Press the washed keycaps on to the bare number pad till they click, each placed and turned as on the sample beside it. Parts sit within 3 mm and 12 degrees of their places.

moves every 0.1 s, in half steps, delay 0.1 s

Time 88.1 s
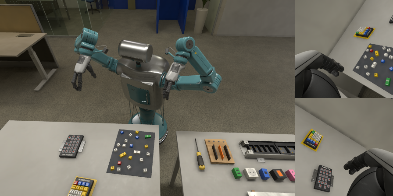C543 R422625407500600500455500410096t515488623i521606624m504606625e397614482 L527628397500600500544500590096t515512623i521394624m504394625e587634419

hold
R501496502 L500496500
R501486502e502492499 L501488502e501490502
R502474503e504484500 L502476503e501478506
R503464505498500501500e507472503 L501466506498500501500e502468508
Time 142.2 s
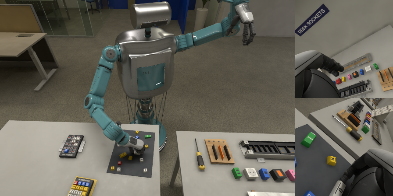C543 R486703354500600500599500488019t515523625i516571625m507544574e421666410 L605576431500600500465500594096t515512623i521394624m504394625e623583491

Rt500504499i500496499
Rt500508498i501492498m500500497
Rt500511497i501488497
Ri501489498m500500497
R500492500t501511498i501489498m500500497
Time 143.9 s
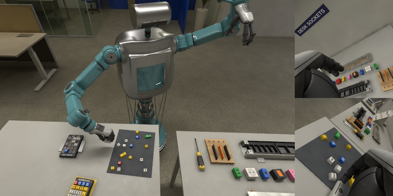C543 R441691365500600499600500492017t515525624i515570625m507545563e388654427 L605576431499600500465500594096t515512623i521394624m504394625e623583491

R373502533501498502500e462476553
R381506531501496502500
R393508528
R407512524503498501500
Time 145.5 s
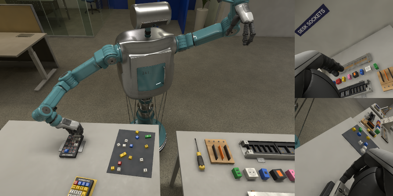C543 R397696377500600500600500500016t515526624i516569625m507545563e378648443 L605576431500600500465500594096t515512623i521394624m504394625e623583491

R500512500
R500514500
R500518500
R501524502
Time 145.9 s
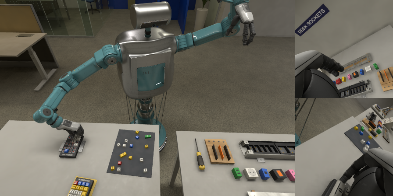C543 R397699377500600500600500501016t515526624i516569625m507545563e379649442 L605576431500600500465500594096t515512623i521394624m504394625e623583491

R501530502
R501530502
R498530501
hold
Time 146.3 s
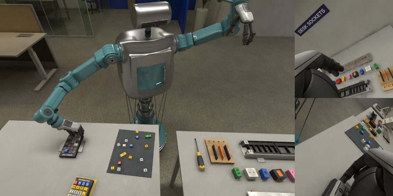C543 R397699377499600499600501501017t516525624i516568625m507545563e379650442 L605576431499600500465500594096t515512623i521394624m504394625e623583491

R499530503
hold
R499522503
R499508503
R498498501t501510498i501491498
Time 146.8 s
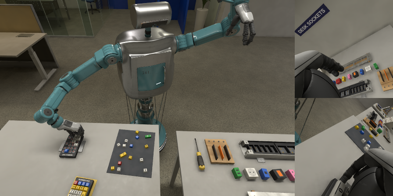C543 R397699377499600499600501501017t516525624i516568625m507545563e379650442 L605576431499600500465500594096t515512623i521394624m504394625e623583491

R500494500t501500500i501500500
R501482502t500499500i500501500
R501468502t500498500i500501500
R515466498t500507499i499496499m499499511
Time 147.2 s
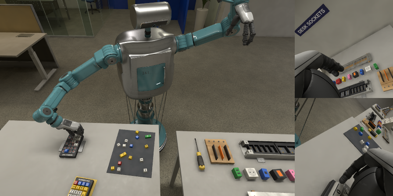C543 R397696377500600500600500501018t516524624i516569625m507545563e378649443 L605576431500600500465500594096t515512623i521394624m504394625e623583491

R540474492500502500500t500514497i500489498m500499508
R568484484500506500500t499501500i499501500m500500509
R591490480500506500500t499499501i499500501e506502482
R609494478500506500500t500501500i500499500m500500502e509502473
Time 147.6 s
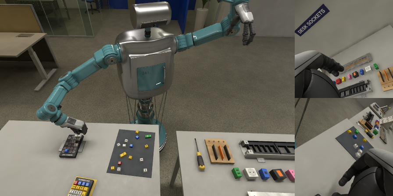C543 R408692375499600500600501498009t515530623i516566624m507543573e378648442 L604576431500600500465500594096t515512623i521394624m504394625e623583491

R621496476499508498500t500499501i500501501m500500501
R629500473499510498500t500501500i500499500
R635504472499510498500t501507498i501493498m500500498
R635510472499510498500t500501500i500499500m499500500
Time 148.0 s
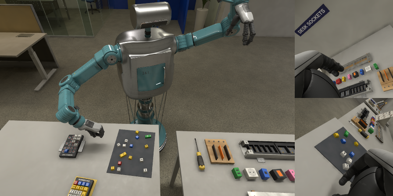C543 R437691369499600500600501491007t515531624i516563624m507544574e384651431 L604576431500600500465500594096t515512623i521394624m504394625e623583491

R633514473499508498500t501506499i501495499m500500499
R627516474499508498500t501510497i501490497m500500497
R616518476499508498500t499496501i499503501m500500501
R600520479499506498500t499492502
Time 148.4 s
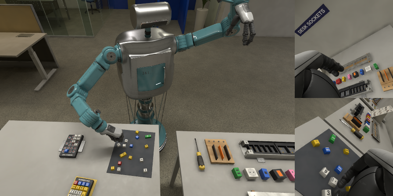C543 R464695363499600500599501485000t516538622i516557623m506543572e399660420 L605576431500600500465500594096t515512623i521394624m504394625e623583491

R579522484499506498500i499508502
R552518489
R523508495
hold
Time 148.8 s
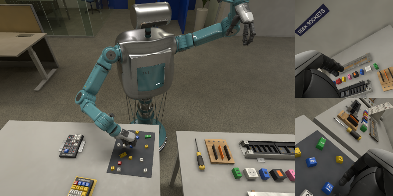C543 R476698361499600500599501483010t515530624i516564625m506544574e407663416 L605576431500600500465500594096t515512623i521394624m504394625e623583491

R500500500
hold
R503504505
R508512516500498500500
R509518518
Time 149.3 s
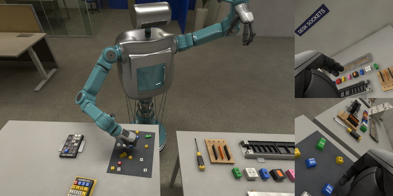C543 R476698362500600500599500483010t515529624i516565625m506544574e408664416 L605576431500600500465500594096t515512623i521394624m504394625e623583491

R505520509
R501520502
R500518500
R500510500t500506500i500496500
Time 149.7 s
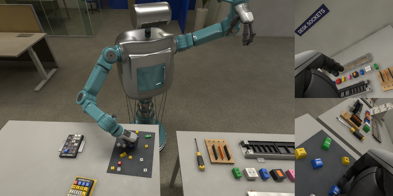C543 R477703363500600500599500484010t515529624i516565625m506544574e408666418 L605576431500600500465500594096t515512623i521394624m504394625e623583491

R500504500
Rt500506500i500496500
Rt500501500i500499500
Rt500505499i500496499m500500499
Rt501509497i501492497m500500497
Rt501512496i502489496
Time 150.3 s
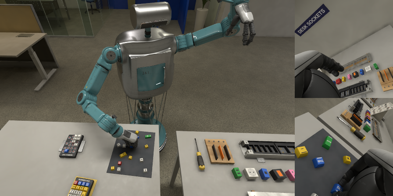C543 R477703363500600500599500484002t515535624i516561625m506544572e408666418 L605576431500600500465500594096t515512623i521394624m504394625e623583491

Rm500500497
R500492500t501512496i502489497m500500497
R500478500m500500497
R486466497500506500500m500500497
R462462495500518500500
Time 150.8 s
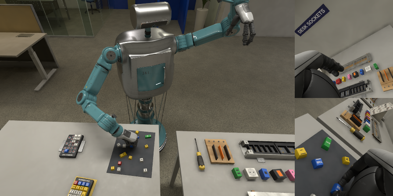C543 R477700363500600500599500483002t515536624i516561625m506544569e407664417 L605576431500600500465500594096t515512623i521394624m504394625e623583491

R433466494500530500500m500500497e452484529
R412474490500538500500
R397482488500546500500m500500497
R384486486500552500500
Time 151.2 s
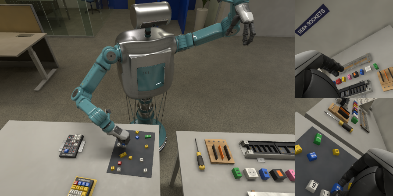C543 R464694362500600500594500465002t515536624i516561625m506544566e398661422 L605576431500600500465500594096t515512623i521394624m504394625e623583491

R372486486500558500500e434468564
R365488486500560500500m500501498e446476566
R362492486500562500500e461486563
R361494484499562503500e476496557
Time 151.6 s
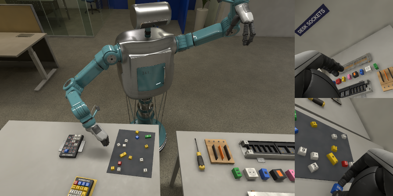C543 R438691359500600500571500430002t515536624i516561625m507544564e384655436 L605576431499600500465500594096t515512623i521394624m504394625e623583491

R361498484499562503500
R367504485501560502500
R377506486501556502500
R387510487501552502500
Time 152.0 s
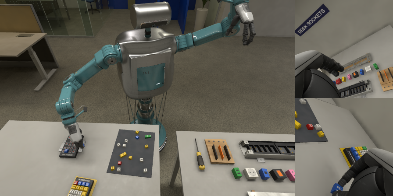C543 R409690356500600500534500406002t515536624i516561625m507545562e381655446 L605576431500600500465500594096t515512623i521394624m504394625e623583491

R402512489501544502500
R420516492500536500500
R446514493498526501500
R476508496
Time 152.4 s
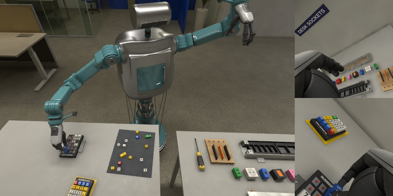C543 R388692354500600500501500400002t515536624i516561625m507545562e381656448 L605576431500600500465500594096t515512623i521394624m504394625e623583491

hold
hold
R499512503501504502500t502513496i502486495
R499520503500506500500t502516494i502483493
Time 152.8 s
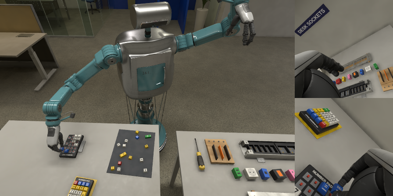C543 R385693353500600499496499400002t515536624i516561625m507545562e381657448 L605576431500600500465500594096t515512623i521394624m504394625e623583491

R499520503500504500500t502517494
R501516502i503483494
R500514500
R500512500
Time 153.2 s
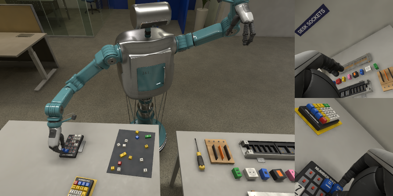C543 R384697354499600500493500400002t515535624i516560625m507545562e382659449 L605576431500600500465500594096t515512623i521394624m504394625e623583491

R500516500
R500520500
R499526503
R499530503
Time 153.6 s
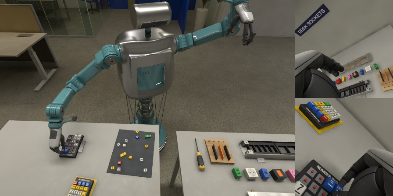C543 R384699353499600499493499400002t515535624i516560625m507545562e383659449 L605576431500600500465500594096t515512623i521394624m504394625e623583491

R499530503
hold
hold
R499514503
R499500503t501514496i502487496
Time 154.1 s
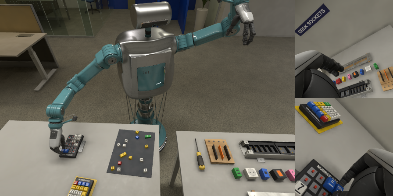C543 R384699353499600499493498400002t515535624i516560625m507545562e383660449 L605576431499600500465500594096t515512623i521394624m504394625e623583491

R499494503t501505499i501495499
R501488502t500499500i500501500
R500476500t500498500
R503464501t500497500i500501500
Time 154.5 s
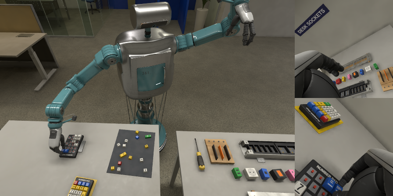C543 R384698354499600500493500400003t515535624i516562626m507545562e383659449 L605576430500600500465500594096t515512623i521394624m504394625e623583491

R524470509500492500500t500495500i500503500m500500502
R550480516502484499500m500499505
R570488523502478499500t500497500i499502500m500499508
R587492527500474500500m500500505
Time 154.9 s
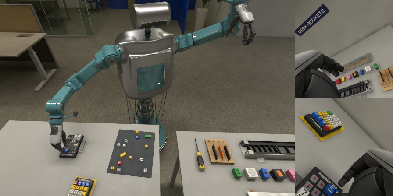C543 R391692356499600500501500400009t515530624i516564625m507544566e382658450 L604576431500600500465500594096t515512623i521394624m504394625e623583491

R600496533500468500500m500500502
R611498536500464500500m500500502
R619500538502462499500
R625502541502460499500t500499500m500500502
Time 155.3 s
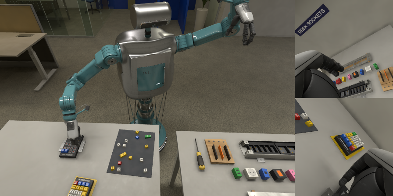C543 R410691362499600500521500402009t515530624i515564625m507544570e382659452 L605576431500600500465500594096t515512623i521394624m504394625e623583491

R628504541501458497500m500500502
R631506542501458497500m499500502
R630508540500458500500m499500502
R627510540500458500500m500500502
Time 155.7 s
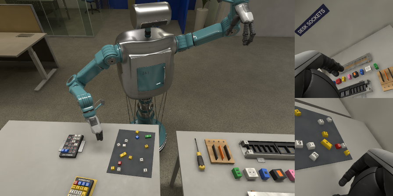C543 R437692371499600500549500413010t515529624i515564625m506543572e384660448 L605576431500600500465500594096t515512623i521394624m504394625e623583491

R622512538501460497500
R613514536501464497500
R604516533501466497500
R595516529502470499500
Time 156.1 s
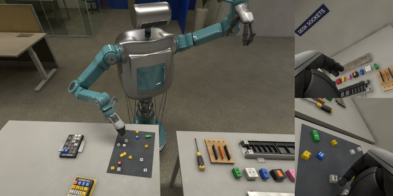C543 R466695380499600500574500433010t515529624i515564625m507543574e393665436 L605576431500600500465500594096t515512623i521394624m504394625e623583491

R577516523500476500500
R560516517499480498500
R532510511
R512504504
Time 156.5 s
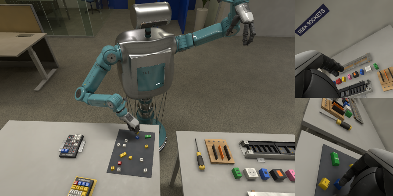C543 R481698385499600500585500447010t515529624i515564625m507543574e401670431 L605576431500600500465500594096t515512623i521394624m504394625e623583491

hold
hold
R507508507500498500500
R514514512
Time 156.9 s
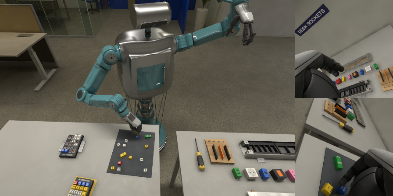C543 R482698385500600500585500447010t515529624i515564625m507543574e401670431 L605576431500600500465500594096t515512623i521394624m504394625e623583491

R513518511
R505520504
R500518500
R500514500t500502500i500497500
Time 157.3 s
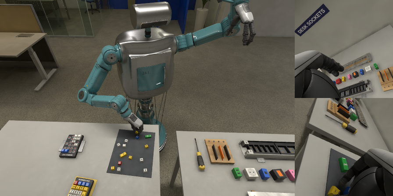C543 R484702387500600500585500447010t515529624i515564625m507543574e403672433 L605576431500600500465500594096t515512623i521394624m504394625e623583491

Rt501505500i501495500
Ri501495500
Rt500504500i501495500
Rt500501499i500497499
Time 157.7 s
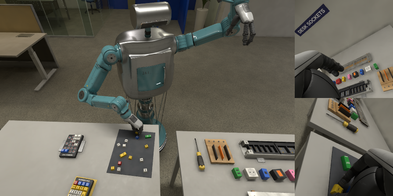C543 R484704387500600500585500447005t515532624i516561626m507543574e403672433 L605576431500600500465500594096t515512623i521394624m504394625e623583491

Rt501505498i501494497m500500498
Rt501510497i501490496m500500497
Rt501512497i501490497m500500497
R500498500m500500497
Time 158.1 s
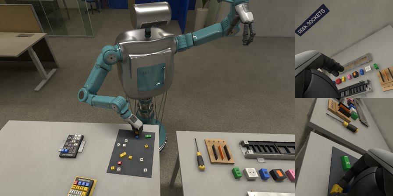C543 R484703387500600500585500447004t515532624i516559625m507544573e403672433 L605576431500600500465500594096t515512623i521394624m504394625e623583491

R500486500m500500497
R496472498500502500500m500500497
R478464495500516500500i502489496m500500497e494496501
R458464488500534500500
